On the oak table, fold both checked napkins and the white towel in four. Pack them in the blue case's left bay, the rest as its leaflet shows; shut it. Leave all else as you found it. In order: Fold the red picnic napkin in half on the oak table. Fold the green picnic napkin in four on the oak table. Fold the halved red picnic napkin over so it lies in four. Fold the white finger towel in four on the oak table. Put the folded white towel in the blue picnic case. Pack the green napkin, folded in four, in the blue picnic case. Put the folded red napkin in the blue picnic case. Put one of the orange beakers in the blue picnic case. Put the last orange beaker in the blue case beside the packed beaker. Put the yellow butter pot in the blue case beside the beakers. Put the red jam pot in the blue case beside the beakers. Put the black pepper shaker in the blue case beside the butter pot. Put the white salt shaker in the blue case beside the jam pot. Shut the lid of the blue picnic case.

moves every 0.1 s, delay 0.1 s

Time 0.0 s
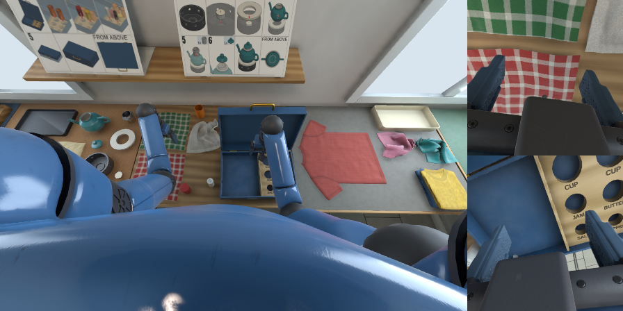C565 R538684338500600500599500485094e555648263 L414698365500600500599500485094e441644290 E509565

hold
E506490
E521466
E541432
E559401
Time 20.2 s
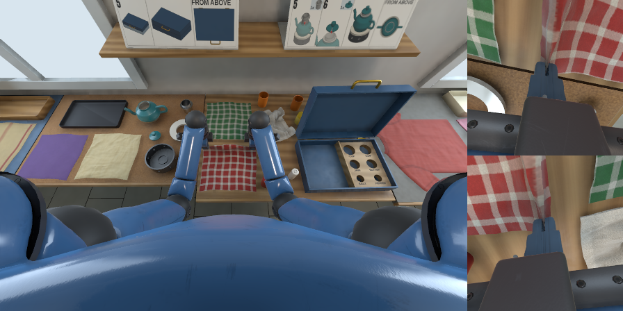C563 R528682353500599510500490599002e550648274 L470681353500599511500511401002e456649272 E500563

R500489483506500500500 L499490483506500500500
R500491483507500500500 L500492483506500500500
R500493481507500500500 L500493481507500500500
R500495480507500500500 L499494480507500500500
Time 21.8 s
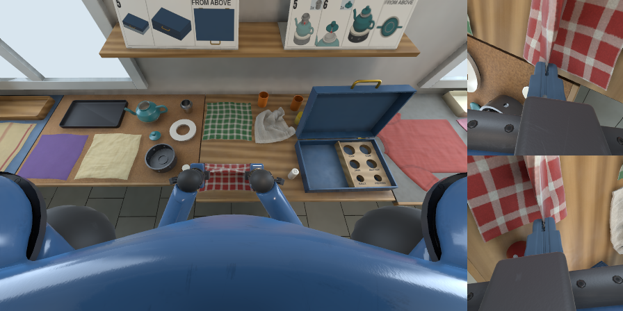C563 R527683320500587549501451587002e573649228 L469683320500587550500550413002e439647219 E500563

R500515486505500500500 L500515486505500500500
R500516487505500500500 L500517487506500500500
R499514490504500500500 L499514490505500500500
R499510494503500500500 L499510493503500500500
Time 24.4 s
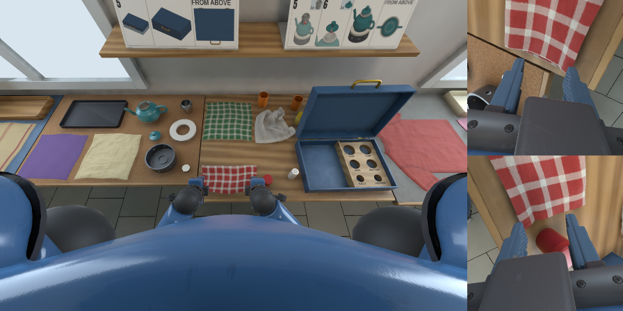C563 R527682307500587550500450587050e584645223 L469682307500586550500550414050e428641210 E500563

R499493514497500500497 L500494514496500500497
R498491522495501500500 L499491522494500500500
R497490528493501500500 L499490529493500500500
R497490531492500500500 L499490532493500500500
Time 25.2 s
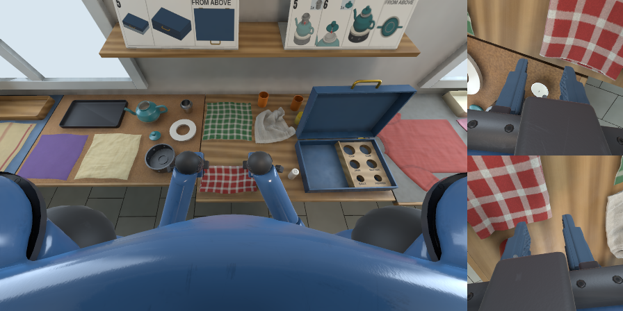C563 R525674331500595532500468595042e559652246 L469675331500595531500531405042e449652240 E500563

R499497530493500500497 L499497531493500500496
R499499531493501500500 L499499531493500500500
R500500533494501500500 L499500532494500500500
R500501534494500500500 L499501534494500500500
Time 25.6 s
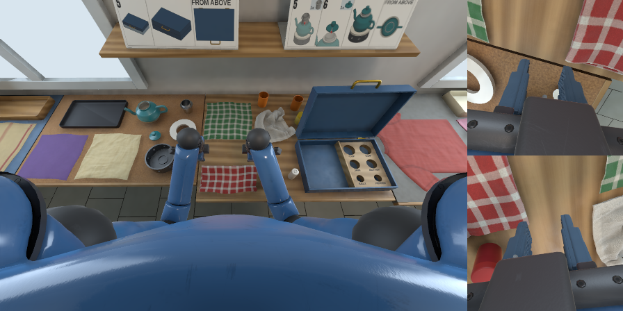C563 R525674345500598522501478598039e552651263 L468674345500598521500521402038e453651260 E500563

R500503535494500500497 L499502535494500500500
R500504536494500500500 L499504535494500500500
R500504536495500500500 L499505535494500500496
R500505534495500500500 L499506534495500500500
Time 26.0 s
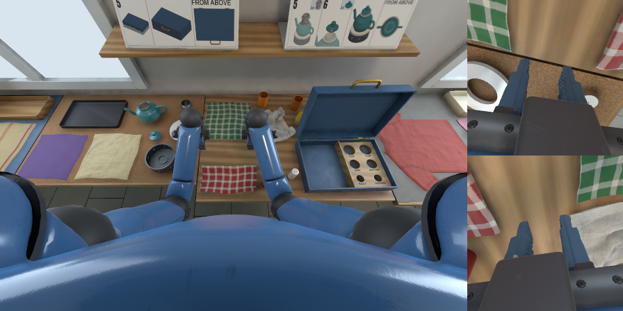C563 R525676359500599513500487599036e548645280 L468676359500599512500512401038e456647278 E500563

R500506532495500500497 L499506532495500500495
R500507529494500500500 L500507529495500500500
R500508527494500500500 L500508527495500500500
R500509522495500500500 L500510523495500500500
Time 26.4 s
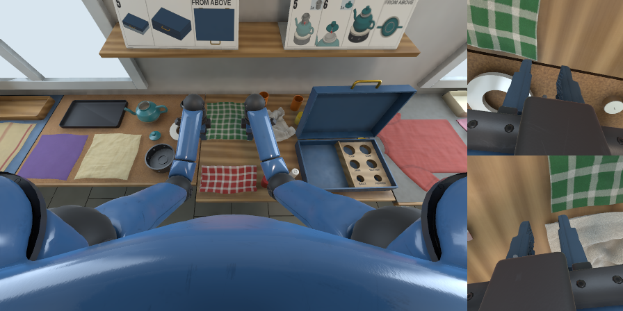C563 R525680374501600503500497600033e545638295 L467680374500600503499503400033e457640293 E500563

R500512517497500500500 L500512519496500500500
R500519514498500500500 L500518515
R500524511 L500524512500500500500
R500523507 L500523508
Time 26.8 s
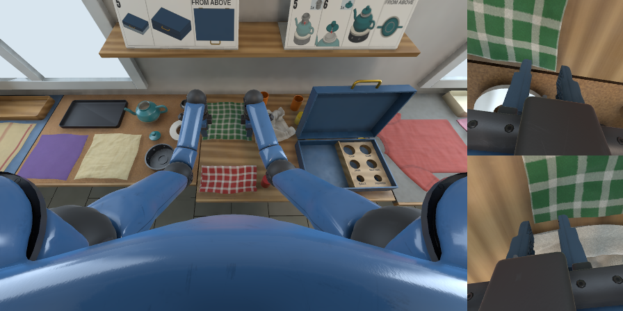C563 R525687379501600499501501600033e544632302 L467688380500600500499500400033e458635301 E500563

R500518503 L500518505
R500509502 L500510502
hold
hold
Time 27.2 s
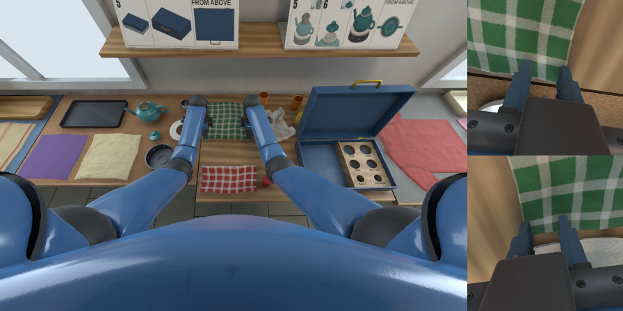C563 R525692380501600500501500600033e544632303 L467693381500600500499500400033e458634302 E500563

R500500499
hold
hold
R500499500
L501499500
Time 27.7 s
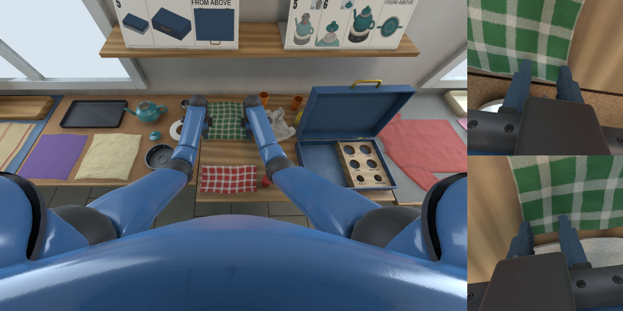C563 R525693380501600500500500600033e544632303 L467693381500600500499500400033e458634302 E500563

hold
hold
hold
R500503500 L499503500
R500506500 L499506500
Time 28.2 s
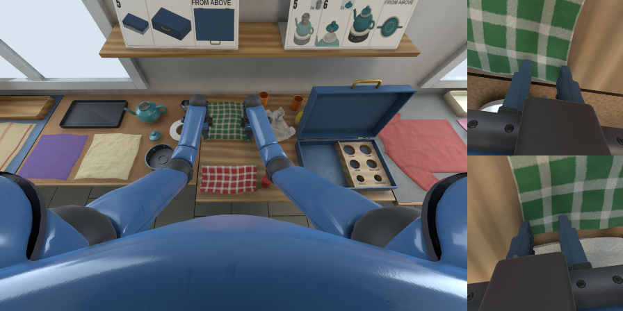C563 R525693380501600500500500600033e544632303 L468693381500600500499500400033e458634302 E500563

R499507500500500501500 L499506499
R499506500 L499505499
L499504499
R500501500
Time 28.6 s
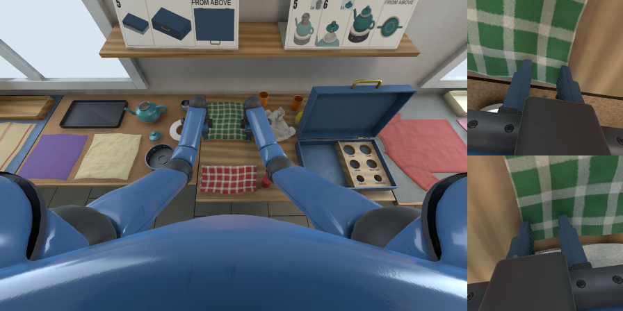C563 R524696380500600500501500600033e544632303 L467696381500600500499500400033e457634301 E500563

hold
L500499500
hold
R500500500 L500501500
R500501500
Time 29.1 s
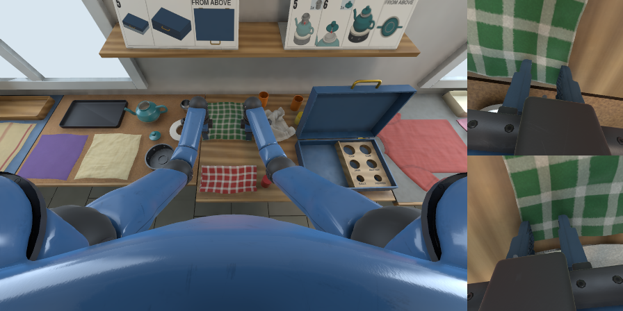C563 R524696380500600500500500600033e544632303 L467696381500600500499500400033e457634302 E500563

R500502500 L500501500
R500502500500500500497 L500501500500499501497
R500502499500500500509
L500502500500500500500
